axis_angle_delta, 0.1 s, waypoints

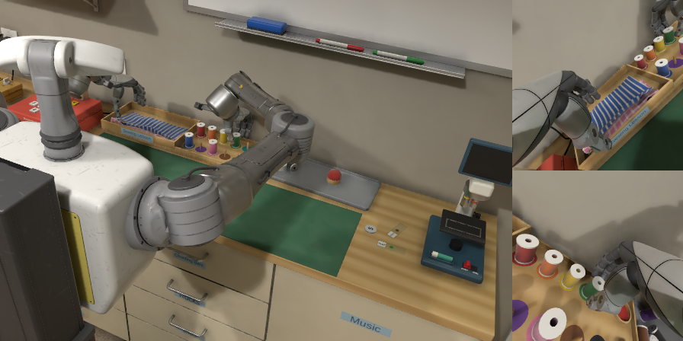R 789 5 49, 13 -1 -99, 99 -5 13, 38, tips 14 24 134, 25 78 136, 7 77 136, -11 78 132. L 672 339 118, 13 -3 -99, -96 23 -14, 77, tips 11 -4 134, 25 -97 135, 6 -98 135, -12 -98 131. Base. Camera -465 -562 851, 77 30 -56, 40 -91 7

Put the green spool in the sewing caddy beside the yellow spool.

right position: -0.1 -0.7 3.7; gripper: 3.8; thumb: 0.0 0.0 0.0; index: 0.0 0.0 0.0; middle: 0.0 0.2 0.0; ring: 0.0 0.0 0.0
left position: 0.0 -0.1 0.0; gripper: 7.7; thumb: 0.0 -0.1 -0.1; index: 0.0 0.0 0.0; middle: 0.0 0.1 0.0; ring: 0.0 0.1 0.0
base: 0.0 -0.1 0.0
